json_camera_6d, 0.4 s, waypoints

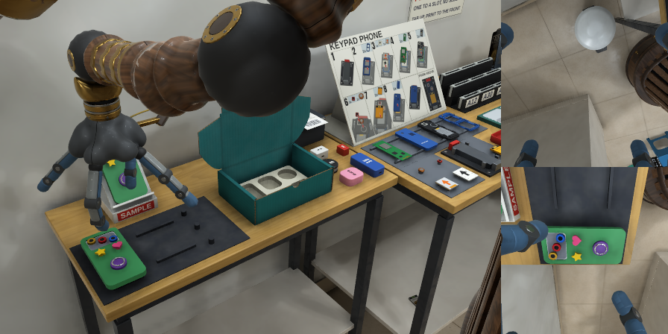R -253 64 953, -1 86 51, -16 50 -85, 115, tips 0 -68 179, 146 0 158, 0 67 179, -146 0 157. L -501 64 718, 1 85 52, 50 -46 73, 195, tips 0 110 179, 110 0 179, 0 -110 179, -110 0 179. Camera 1552, 0 -85 -52
{"right": {"position": [-0.253, 0.064, 0.953], "rotation": [0.987, 0.090, -0.137, -0.163, 0.504, -0.848], "gripper": 0.115, "thumb": [0.000, -0.068, 0.179], "index": [0.146, 0.000, 0.158], "middle": [0.000, 0.067, 0.179], "ring": [-0.146, 0.000, 0.157]}, "left": {"position": [-0.501, 0.064, 0.718], "rotation": [-0.864, -0.260, 0.431, 0.503, -0.456, 0.735], "gripper": 0.195, "thumb": [0.000, 0.110, 0.179], "index": [0.110, 0.000, 0.179], "middle": [0.000, -0.110, 0.179], "ring": [-0.110, 0.000, 0.179]}}

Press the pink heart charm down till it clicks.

{"right": {"position": [-0.242, 0.050, 0.959], "rotation": [0.987, 0.084, -0.140, -0.163, 0.516, -0.841], "gripper": 0.115, "thumb": [0.000, -0.067, 0.179], "index": [0.145, 0.000, 0.158], "middle": [0.000, 0.067, 0.179], "ring": [-0.146, 0.000, 0.158]}, "left": {"position": [-0.502, 0.063, 0.720], "rotation": [-0.864, -0.259, 0.432, 0.503, -0.455, 0.735], "gripper": 0.195, "thumb": [0.000, 0.110, 0.179], "index": [0.110, 0.000, 0.179], "middle": [0.000, -0.110, 0.179], "ring": [-0.110, 0.000, 0.179]}}
